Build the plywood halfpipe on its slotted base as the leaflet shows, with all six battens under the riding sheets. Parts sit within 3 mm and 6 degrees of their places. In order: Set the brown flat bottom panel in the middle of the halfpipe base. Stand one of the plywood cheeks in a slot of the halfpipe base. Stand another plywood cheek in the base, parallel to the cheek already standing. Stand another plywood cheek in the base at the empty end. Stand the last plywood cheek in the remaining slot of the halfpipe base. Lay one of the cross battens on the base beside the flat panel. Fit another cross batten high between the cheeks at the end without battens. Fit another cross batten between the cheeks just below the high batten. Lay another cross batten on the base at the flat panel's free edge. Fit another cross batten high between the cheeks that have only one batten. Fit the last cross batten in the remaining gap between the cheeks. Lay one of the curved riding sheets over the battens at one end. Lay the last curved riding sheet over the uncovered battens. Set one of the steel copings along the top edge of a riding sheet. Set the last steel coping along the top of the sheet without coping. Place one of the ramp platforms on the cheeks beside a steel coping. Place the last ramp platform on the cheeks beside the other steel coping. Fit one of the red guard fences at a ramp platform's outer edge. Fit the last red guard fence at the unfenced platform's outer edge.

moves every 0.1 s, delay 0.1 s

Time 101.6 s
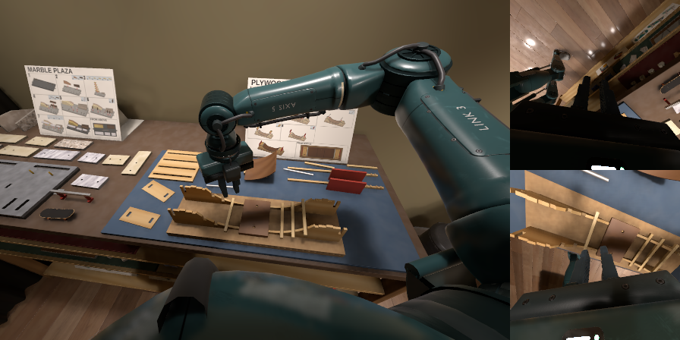C545 R483593326500600500590500544020e557527328 L373594268500600500455500589018e370533193 E485545

hold
hold
R507501503500498500500
R517502508500496500500
R532504515500493500500
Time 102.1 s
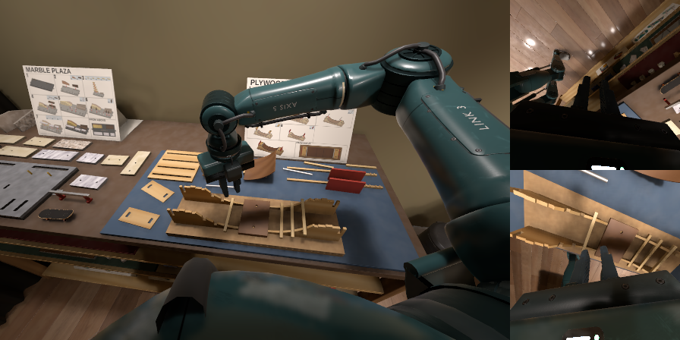C545 R484594327500600500589500546020e558527328 L373594268500600500455500589018e370533193 E485545

R543506520500490500500
R551507524500488500500
R555508525499487499500
R556508526500487499500
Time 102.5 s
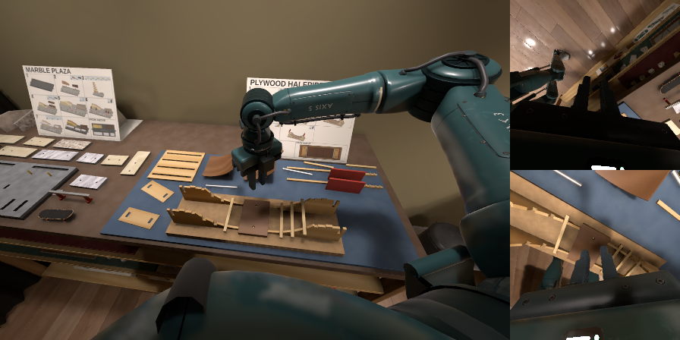C545 R506596337500600500579500561020e579530324 L373594268500600500455500589018e370533193 E485545

R556507526500487500500
R555507526500487500500e539504480
R555507526500487499500e534504480
R555507526500487499500e530504480
